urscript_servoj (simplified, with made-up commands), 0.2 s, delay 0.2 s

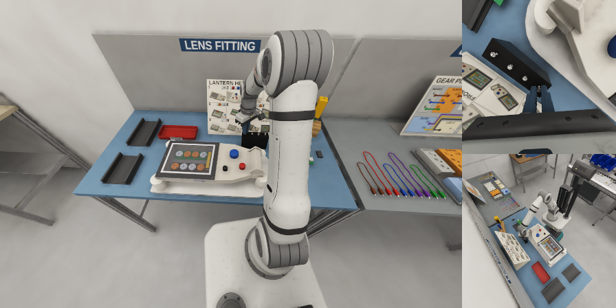R joints 2 26 104 0 50 -36, 577 -19 96, 0 0 -100, -56 83 0, 8. Torso joints 480. Base. Head -8 51. Camera -1 139 641, 62 -9 -78, -14 -99 0
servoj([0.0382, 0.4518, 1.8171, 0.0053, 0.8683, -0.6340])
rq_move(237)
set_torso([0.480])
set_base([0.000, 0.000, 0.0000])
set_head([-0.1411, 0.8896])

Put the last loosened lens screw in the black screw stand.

servoj([0.0382, 0.4591, 1.8216, 0.0054, 0.8565, -0.6341])
rq_move(255)
set_base([0.000, 0.000, -0.0002])
